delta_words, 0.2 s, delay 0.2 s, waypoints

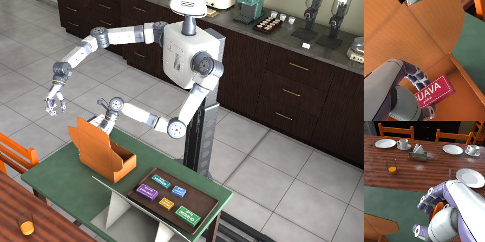R -534 1182 1524, 36 85 -39, -73 0 -68, 26, tips 15 26 125, 24 67 125, 6 67 125, -10 40 66, -21 39 60. L -321 1319 1465, 0 100 0, 59 0 81, 31, tips 15 -24 124, 24 -70 125, 7 -70 125, -10 -43 56, -22 -41 51. Base. Camera 1445, 4 62 79, 100 -7 0

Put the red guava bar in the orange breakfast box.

R up 1 tipaway 0 open 1t500500500i500500500m500500500r500500500l500500500 L left 1 down 24 tipaway 0 close 14t501487497i498507498m500507498r500500500l500500500 B500499500
